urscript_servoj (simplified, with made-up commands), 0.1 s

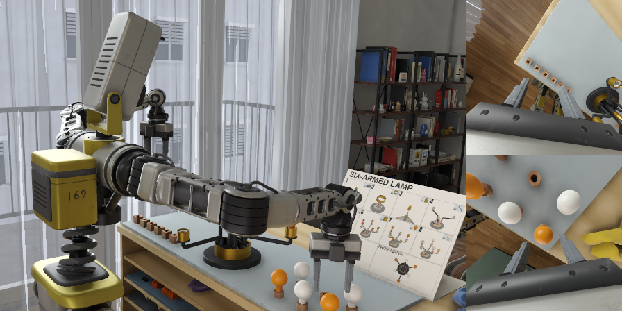R joints 76 87 -81 95 89 -85 -41, 371 -497 106, 0 1 -100, 76 -66 0, 60. L joints 117 71 -97 105 -76 105 -118, 391 349 268, 0 1 -100, 43 -90 0, 60. Torso joints 440. Base. Camera -500 -1215 613, 61 77 -18, 79 -62 3
right: servoj([1.3291, 1.5220, -1.4136, 1.6629, 1.5575, -1.4844, -0.7157])
right: rq_move(117)
left: servoj([2.0478, 1.2310, -1.7002, 1.8410, -1.3333, 1.8387, -2.0640])
left: rq_move(116)
set_torso([0.440])
set_base([0.000, 0.000, 0.0000])

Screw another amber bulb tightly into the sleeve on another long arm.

right: servoj([1.2936, 1.5110, -1.4345, 1.6634, 1.5409, -1.4353, -0.7028])
set_base([0.000, 0.000, 0.0001])
